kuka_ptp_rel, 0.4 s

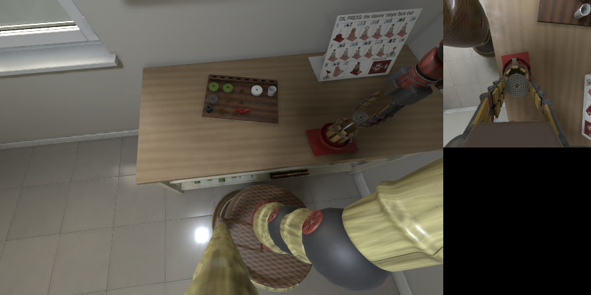R joints 28 -2 22 96 0 65 -132, 473 -228 246, 0 1 -100, 97 25 0, 57. Torso joints 174. Base. Camera 30 202 779, 35 8 -93, 23 -97 0

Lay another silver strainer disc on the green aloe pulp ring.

PTP_REL {A1 -0.06, A2 -0.07, A3 0.15, A4 0.23, A5 0.00, A6 -0.32, A7 0.05}
GRIP(46.7)
